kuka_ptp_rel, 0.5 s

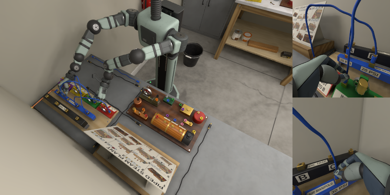R joints 104 15 23 56 0 8 32, 771 -185 120, 50 61 -62, 79 -61 4, 0, tips 15 33 104, 14 47 107, 6 38 53, -8 36 47. L joints 99 -15 50 62 61 33 71, 659 -27 82, 68 -39 -62, -49 -87 1, 0, tips 14 -30 105, 14 -43 106, 5 -37 57, -9 -35 51. Torso joints 736. Base. Camera 778 634 994, -35 -38 -86, -68 73 -5

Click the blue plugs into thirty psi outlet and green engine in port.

R: PTP_REL {A1 4.46, A2 0.54, A3 0.09, A4 1.98, A5 1.61, A6 -2.02, A7 0.22}
L: PTP_REL {A1 1.79, A2 1.14, A3 1.22, A4 4.54, A5 2.41, A6 1.31, A7 2.79}
L: SET_thumb({thumb_x -0.1, thumb_y 3.8, thumb_z 1.7})
L: SET_index({index_x -0.1, index_y -2.9, index_z 1.9})
